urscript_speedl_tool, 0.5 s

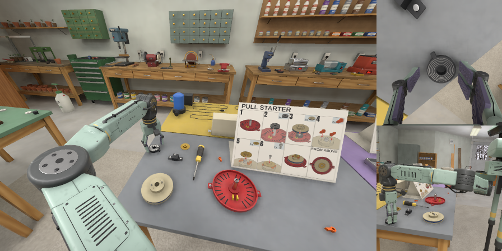R -182 482 538, 0 100 0, -82 0 -57, 74. Base. Camera 510, 0 55 83, 100 0 0

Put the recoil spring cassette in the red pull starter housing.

speedl(in_tool([0.000, 0.000, 0.013, -0.01, 0.00, 0.00]), a=5)
rq_move(149)
set_base([0.000, 0.000, 0.000])
